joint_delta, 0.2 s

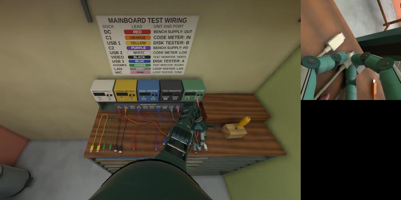R joints 28 42 37 -43 -86 -159, 366 -303 19, -78 -1 -63, -33 86 39, 12, tips 0 -16 151, 8 5 150, -15 8 152. Torso joints 722. Base. Head 0 50. Camera 105 2 763, 64 0 -77, 0 -100 0

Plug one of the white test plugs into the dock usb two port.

R503504486502509511488t500504498i498499498m507496497 B500500500 E500499
